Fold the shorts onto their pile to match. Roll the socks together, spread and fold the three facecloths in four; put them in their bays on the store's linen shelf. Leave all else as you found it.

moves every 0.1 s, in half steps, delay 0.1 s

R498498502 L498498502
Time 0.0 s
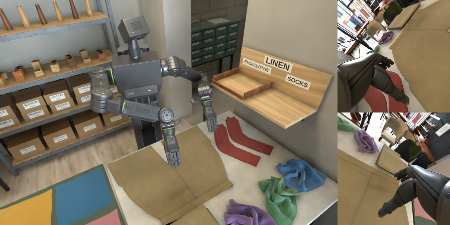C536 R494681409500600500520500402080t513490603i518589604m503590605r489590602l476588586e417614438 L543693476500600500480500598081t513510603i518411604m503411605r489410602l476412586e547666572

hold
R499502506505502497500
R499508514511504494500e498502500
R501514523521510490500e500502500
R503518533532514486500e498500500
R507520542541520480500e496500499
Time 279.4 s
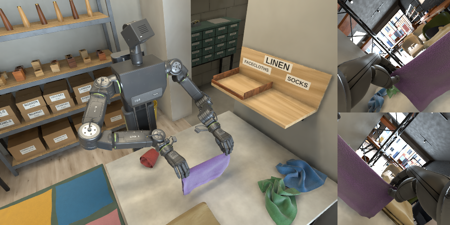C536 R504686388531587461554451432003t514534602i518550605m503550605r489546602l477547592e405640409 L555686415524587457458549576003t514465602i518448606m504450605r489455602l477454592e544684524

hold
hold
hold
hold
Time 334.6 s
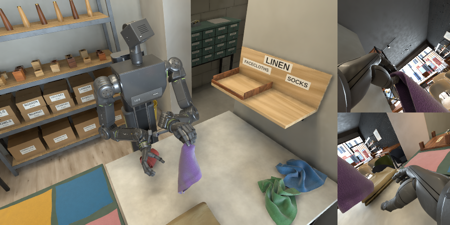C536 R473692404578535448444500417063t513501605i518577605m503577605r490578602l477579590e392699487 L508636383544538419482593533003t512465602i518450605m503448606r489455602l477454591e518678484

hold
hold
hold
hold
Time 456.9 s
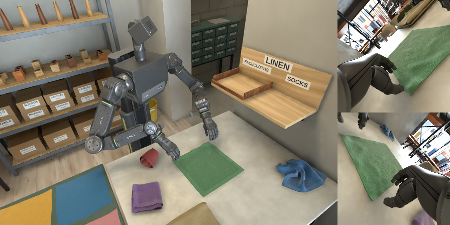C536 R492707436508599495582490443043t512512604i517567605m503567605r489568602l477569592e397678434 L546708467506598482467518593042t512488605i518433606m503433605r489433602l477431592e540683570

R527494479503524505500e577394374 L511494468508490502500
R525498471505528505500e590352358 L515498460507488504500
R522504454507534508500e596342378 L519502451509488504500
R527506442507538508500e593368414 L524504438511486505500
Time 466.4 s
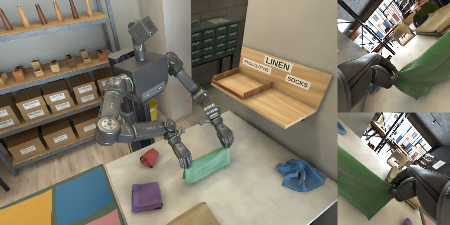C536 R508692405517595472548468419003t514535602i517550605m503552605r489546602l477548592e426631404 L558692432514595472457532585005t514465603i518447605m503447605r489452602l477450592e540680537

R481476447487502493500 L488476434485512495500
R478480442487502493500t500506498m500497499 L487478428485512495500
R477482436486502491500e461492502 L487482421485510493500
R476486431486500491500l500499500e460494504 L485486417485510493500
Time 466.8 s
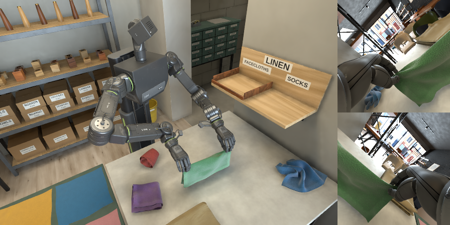C536 R505688395521591465546459421003t514535602i518550605m503552605r489546602l477548592e418630404 L556688420515591462465540584005t514465603i518447605m503447605r489452602l477450592e538676528

R475488429487500493500r500499500e460494504 L484488415487510493500
R479492438489500494500e469496503 L488490426487510495500
R482496453491502496500 L490496441491508496500
R490496471 L494498464
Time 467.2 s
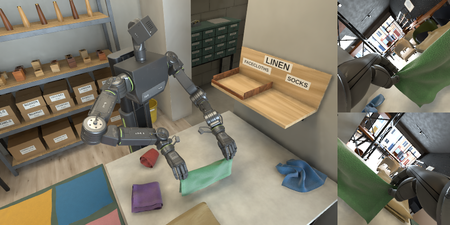C536 R502687385524588460545453424003t514535602i518550605m503552605r489546602l477547592e413629405 L554687407516589456470546583005t514465603i518447605m503447605r489452602l477450592e536673520

Rt500506498 L497498485496502499500
L498498498
hold
Rm501496499
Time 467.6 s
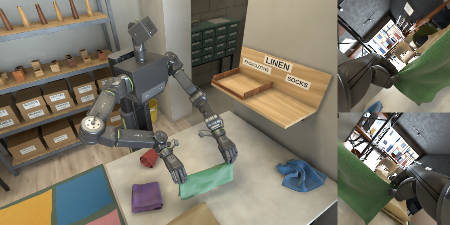C536 R501686381525587457544451425003t514536602i518550605m503552605r489546602l477547592e411629405 L554686402516587454472549583005t514464603i518447605m503447605r489452602l477450592e535671516

hold
hold
Rt500507498
hold
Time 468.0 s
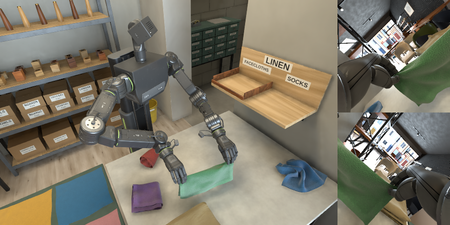C536 R501686381525587457544451425003t514535602i518550605m504552605r489546602l477547592e411629405 L554686402516587454472549583005t514464603i518447605m503447605r489452602l477450592e535671516

R501498504i499492498 L501498506
Rr500499500l500499500
Ri499491497m500496498
Rt500508497i500491497m500495498
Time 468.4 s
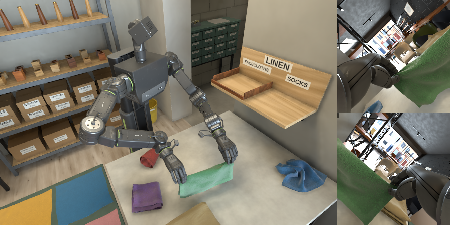C536 R501686381525587457544451425003t514536603i517550606m504552605r489545602l477547592e412629405 L554686403516587454472549583005t514464603i518447605m503447605r489452602l477450592e535672517

Rr500499500 L500498502
hold
hold
hold
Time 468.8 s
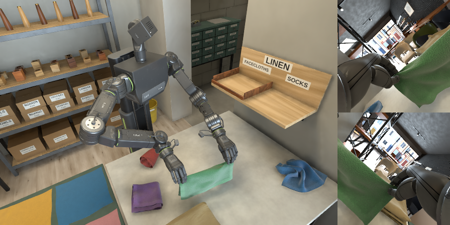C536 R501686381525587457544451425002t514536603i518550606m503551605r489544602l477546592e412629405 L554686403516587454472549583005t514464603i518447605m503447605r489452602l477450592e535672517

hold
hold
hold
hold
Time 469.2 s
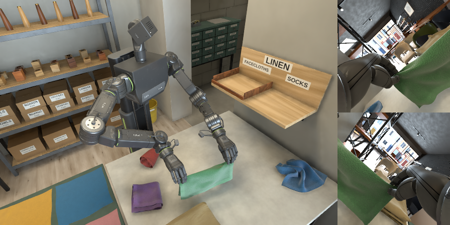C536 R501686381525587457544451425002t514536603i518550606m503551605r489544602l477546592e412629405 L554686403516587454472549583005t514464603i518447605m503447605r489452602l477450592e535671517

hold
hold
hold
hold
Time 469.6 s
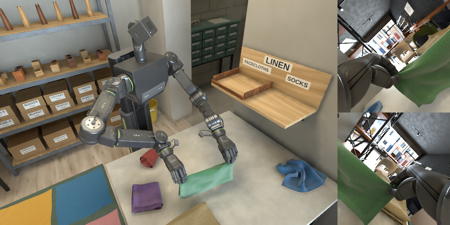C536 R501686381525587457544451425002t514536603i518550606m503551605r489544602l477546592e412629405 L554686402516587454472549583005t514464603i518447605m503447605r489452602l477450592e535671517

hold
hold
hold
hold
hold
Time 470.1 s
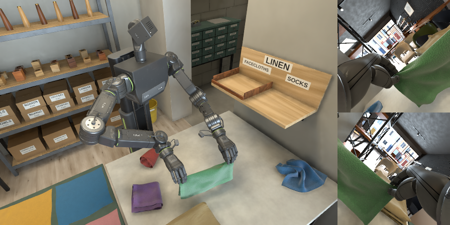C536 R501686381525587457544451425002t514536603i518550606m503551605r489544602l477546592e412629405 L554686403516587454472549583005t514464603i518447605m503447605r489452602l477450592e535671517

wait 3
R496502491498498498500 L498504489496500499500
R492508480497498497500 L495510474495500497500
R488518471493498494500 L492520461491500496500e485482468
R486526468491500494500 L491526459491500496500e485478468
R486534481 L491532476491500496500e492484480
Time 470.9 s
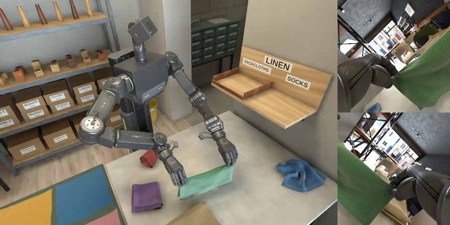C536 R500688378527586456543448426002t514536603i518550606m503551605r489544602l477546592e410630405 L553689398517586451473552581005t514464603i518447605m503447605r489452602l477450592e533670513

R486538497495500497500 L489538494e495498495
R486542515 L488542516e497516514
R487546530496500499500 L487546530496500499500e494530525
R485548540 L485548540
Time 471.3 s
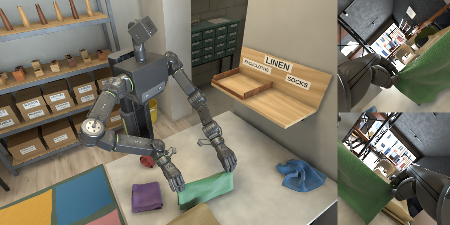C536 R498694376528584453542446428002t514536603i518550606m503551605r489544602l477546592e410632406 L552694396518584448474555579005t514464603i518447605m503447605r489452602l477450592e532670512

R485550548 L483550548
R485552552 L483552551
R484550554 L484552556498502500500
R482548553 L482548553
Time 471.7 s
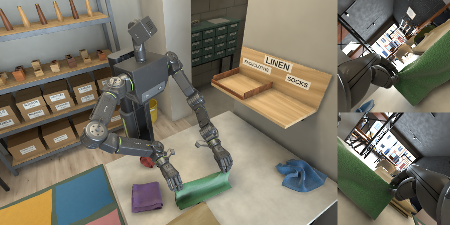C536 R496702383528583452542445428002t514536603i518550606m503551605r489544602l477546592e412637406 L550702402518583447474556579005t514464603i518447605m503447605r489452602l477450592e531677519

R483544551e504540509 L483544551
R483542551e497544512 L483542550500500500500
R483540550e491548514 L483540550
R483538551e490548516 L483538551502500500500
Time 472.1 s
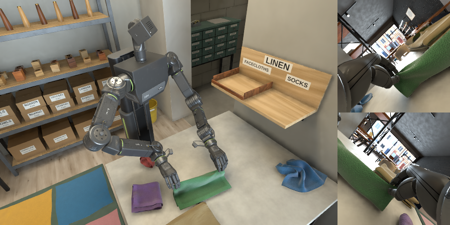C536 R493710392528583452542445428002t514536603i518550606m503551605r489544602l477546592e412645408 L546710411518583447474556579005t514464603i518447605m503447605r489452602l477450592e528685529

R481536551e488546518 L482536553
R482534553e487546520 L480536555
R482534553502498500500e478552526 L480534553
R483528548e473552529 L484528546502500500500
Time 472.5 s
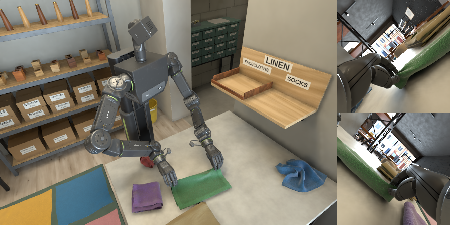C536 R490716400528583453542445428002t514536603i518550606m503551605r489544602l477546592e410652411 L544717419518583448474555579005t514464603i518447605m503447605r489452602l477450592e526689537

R486520536e474546527 L488520536
R491510523500500500500e482530518 L493512523
hold
hold
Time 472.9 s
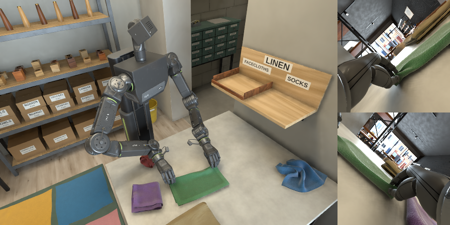C536 R488720405528584454543446428002t514536603i518550606m503551605r489544602l477546592e406658414 L542720425518584448474555580005t514464603i518447605m503447605r489452602l477450592e524691541

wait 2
Rt500507498
Rt500505498i499492497 L499498504
R499500504i499493498m500496499e497506505
Rt499501499i500495498m500498499r500502500l500502500e494508507 L499498504t500497499i500506498m500503499r500499500l500499500
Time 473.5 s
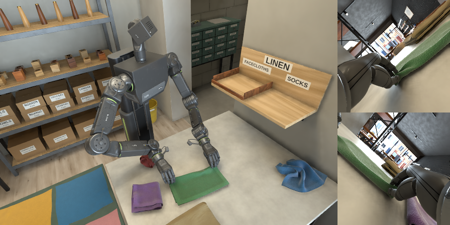C536 R488720405528584453543446428003t514535603i517550606m503551605r489544602l477546592e406658415 L541720425518584448474555580005t514464603i518447605m503447605r489452602l477450592e524691541

Rt499496501i500499499m500499499r500506500l500505500 L499498506t499505501i500502500m500501500r500496500l500496500
R499498506t499487502i500507500m500506500r500509500l500509500e492510508 Lt499515502i500495500m500495500r500490500l500491500
Rt499492502i500503500m500502500r500507500l500506500e490512508 L499498506t499510502i500499500m500499500r500494500l500494500
Rt499489501i500507500m500506500r500509500l500507500 Lt499513501i500493500m500494500r500492500l500492500
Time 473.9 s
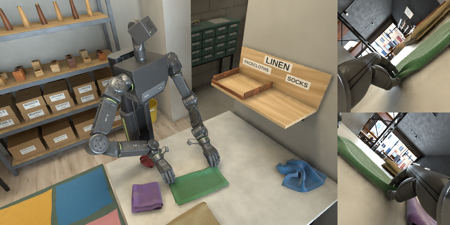C536 R488720406528584453543446428015t513526604i518554606m503554605r489552602l477554592e405660416 L541720425518584448474555580018t513475604i518445605m503444605r489445602l477443592e524691542

R499498504t500492500i500507500m500506500r500509500l500508500 Lm500495500r500494500l500494500
Ri500506500m500506500l500508500e494508507 L499498504t500505500
hold
hold
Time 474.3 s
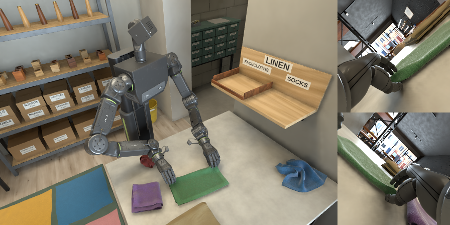C536 R488720406528584453543446428028t513519604i518560606m503560605r489560602l477562592e404661416 L541720426518584448474555580030t512482605i518440605m503440605r489439602l477438592e524691542

hold
hold
R492488519503496503500t500498500i500502500m500502500r500502500l500502500 L494492517502500502500t500502500i500498500m500498500r500498500l500498500
R485478531507492506500e473490502 L486484534503500503500
R484466533512482509500t500497500i500503500m500503500r500503500l500503500e461474500 L485478550505500503500t500503500i500497500m500497500r500498500l500497500
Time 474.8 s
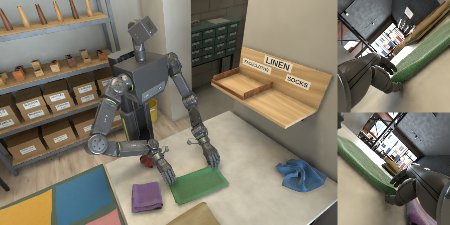C536 R487719407528584454544447428031t513518604i518561606m503562605r489562602l477564592e402660417 L541720427517584449474554580032t513483605i518439605m503439605r489438602l477437592e525691544

R490458526514476511500e460460493 L486476554505498503500
R500454516513468513500t500498500 L492478554r500499500
R508452508513464513500t500498500i500501500m500501500r500501500 L501482549504498501500l500499500
R516452503511462515500 L509484545504498501500
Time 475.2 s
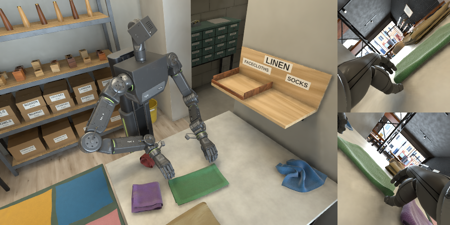C536 R486714411528589463554454430036t513515604i518564606m503564605r489564602l476566592e397656416 L539717434516586451472552581036t512485605i518436605m503436605r489436602l477434592e526692550

R520452502511462515500i500501500m500501500r500501500l500501500 L513486542r500499500
R526454502512462513500 L518486541502498500500
R530456503512462513500t500499500i500501500m500501500r500501500 L522488538502498500500
R532462503512462513500 L523488536
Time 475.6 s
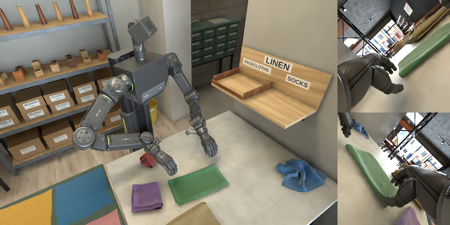C536 R489707411527593475571463440038t513514604i518565606m503565605r489565602l476567592e393647414 L541714441517586453471550582036t512485605i518436605m503436605r489435602l477434592e529691556

R534468501512462513500l500501500 L524492532502498500500t500501500i500499500m500499500
R536478502511462515500 L522494531502498500500
R540484503509462514500 L520494529502498500500
R542490503507462516500 L518496529502498500500
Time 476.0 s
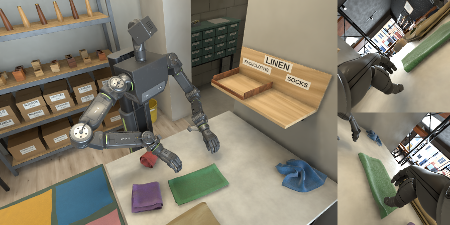C536 R494702412523596486585473455039t512513604i518565606m503565605r489566602l476568592e394642412 L544713446517587454470549582038t512486605i518436605m503436605r489435602l477434592e531690561

R547494502505462515500 L517496526r500499500l500499500
R553496501502462517500 L515496526
R557498500500462516500e571482477 L515496524
R566500500500462516500 L515496524
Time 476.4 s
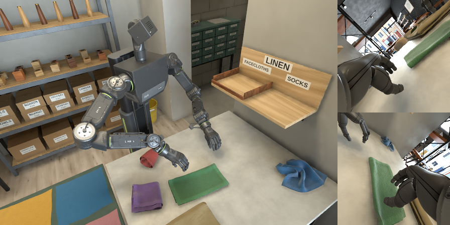C536 R501702412517598493595482473039t512513604i518565606m503565605r489566602l476568592e401640409 L547712450517587455469548582038t512486605i518435605m503435605r489435602l477433592e533688565

R570500499500462516500 L515496524502500502500
R574504498500462516500 L515498524
R579504497500462516500 L516498522
R585506496500462518500 L516498520
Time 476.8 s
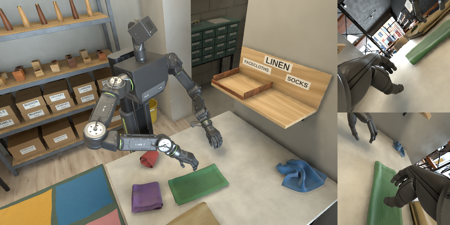C536 R512702412508600497599492494039t512513604i518565606m503565605r489566602l476568592e414637406 L550712454516588455469548582038t512486605i518435605m503435605r489434602l477433592e535687568

R589508495500462518500 L515498518t500501500i500499500m500499500l500499500
R593512496500462518500 L515498518
R593514498500462516500 L513498515
R580512499501468513500 L512498513
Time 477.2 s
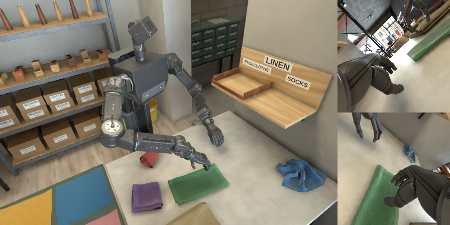C536 R527704410497600498598504517039t512513604i518565606m503565605r489566602l476568592e438637407 L553712457516588455469547582039t512487605i518435605m503435605r489434602l477432592e537685571

R563510502500474508500 L510498508
R536506502
R518504502
hold
